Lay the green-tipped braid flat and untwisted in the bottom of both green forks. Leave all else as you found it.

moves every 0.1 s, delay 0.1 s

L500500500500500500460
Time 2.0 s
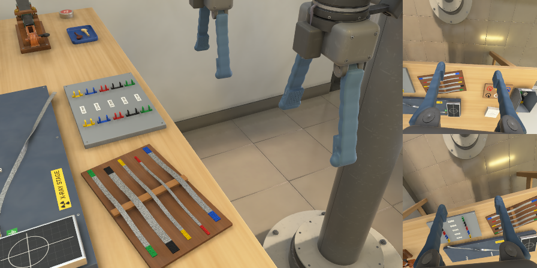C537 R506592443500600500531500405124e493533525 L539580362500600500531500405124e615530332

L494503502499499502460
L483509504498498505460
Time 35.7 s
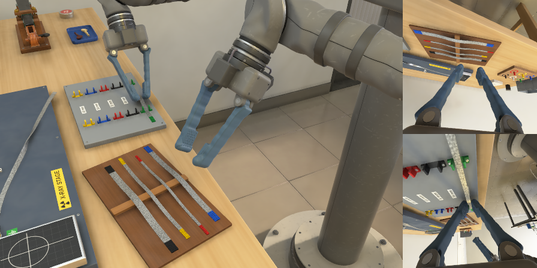C537 R464622453525581446591500542009e511574542 L495601375450579464559500419034e595558350

hold
hold
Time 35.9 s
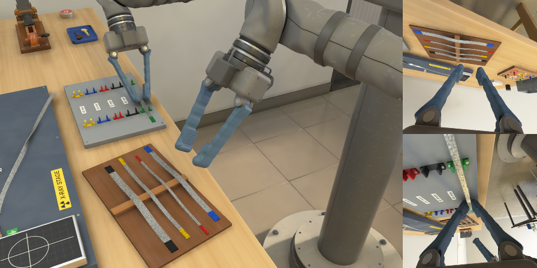C537 R464622453525581447591500542009e511574542 L495601375450579464559500419034e595558350

R499500500500500500511
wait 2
R500500500
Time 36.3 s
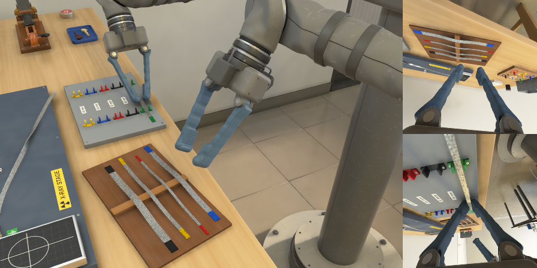C537 R464622453525581447591500542011e511574542 L495601375450579464559500419034e595558350

R500499500
R500494500
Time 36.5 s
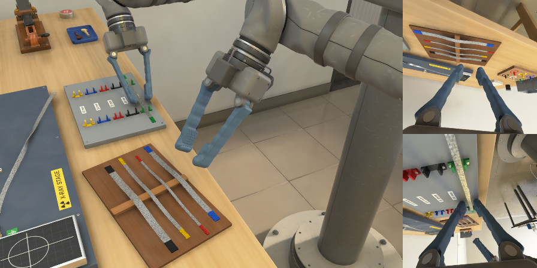C537 R464622453525581447591500542020e511574542 L495601375450579464559500419034e595558350

R500486500
R500475502
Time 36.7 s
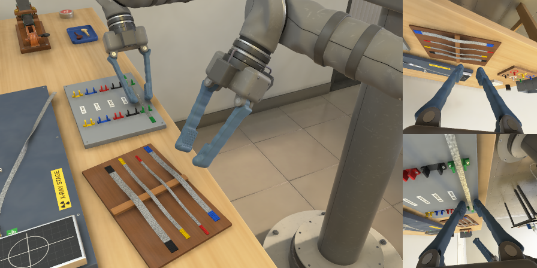C537 R464622453525581447591500542020e511574542 L495601375450579464559500419034e595558350

R499465506
R496453515
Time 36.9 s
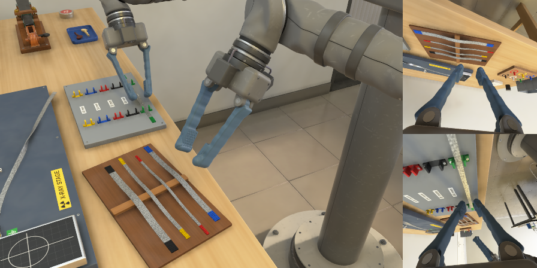C537 R463619453525581447591500542020e510573543 L495601375450579464559500419034e595558350

R493445524
R492444529
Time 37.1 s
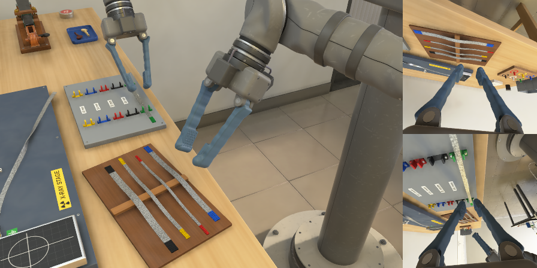C537 R463612455524581446591500542020e509570545 L495601375450579464559500419034e595558350

R493449529
R494460525
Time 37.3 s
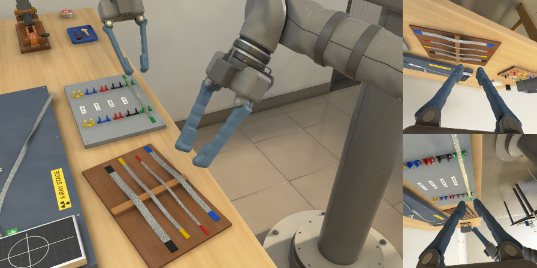C537 R462603459524581446591501542020e507565549 L495601375450579464559500419034e595558350

R495469519
R497481512
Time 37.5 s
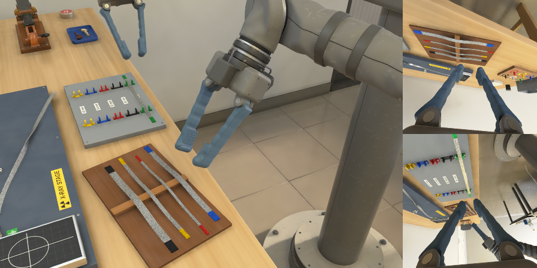C537 R461596464524581446591500542020e507561552 L495601375450579464559500419034e595558350

hold
hold
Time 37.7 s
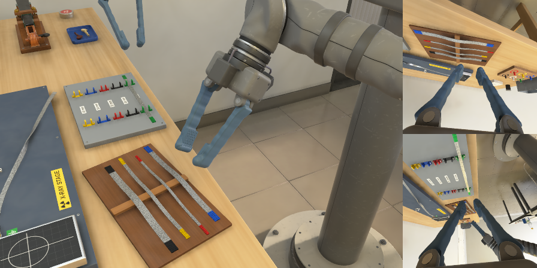C537 R460592466524581446591500542020e506559554 L495601375450579464559500419034e595558350

hold
hold
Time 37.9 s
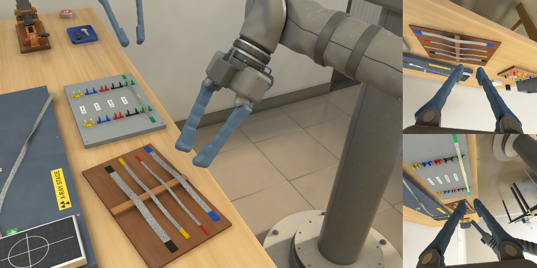C537 R460591467525581446591500542020e506558554 L495601375450579464559500419034e595558350

hold
hold
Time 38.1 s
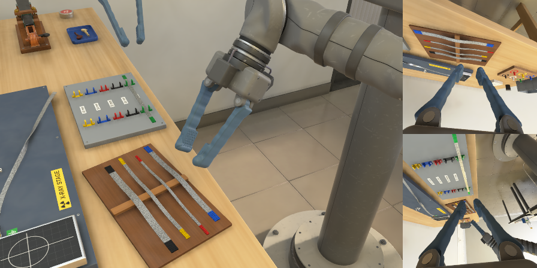C537 R460591467525581447591500542020e506558554 L495601375450579464559500419034e595558350

hold
hold
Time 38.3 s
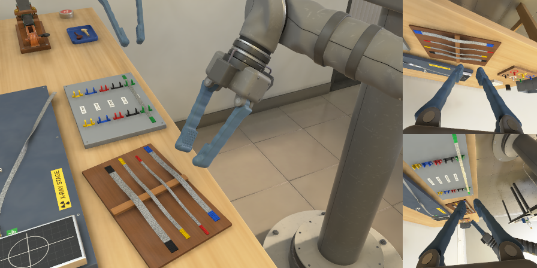C537 R460591467525581447591500542020e506558554 L495601375450579464559500419034e595558350

hold
hold
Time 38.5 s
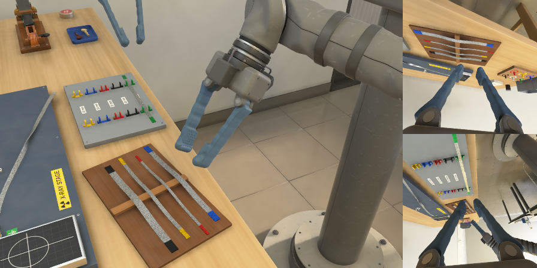C537 R460591467525581447591500542020e506558554 L495601375450579464559500419034e595558350

hold
hold
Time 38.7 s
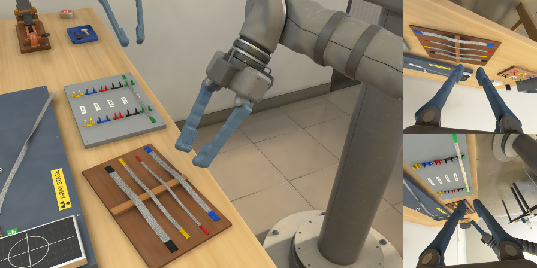C537 R460591467525581447591500542020e506558554 L495601375450579464559500419034e595558350

done
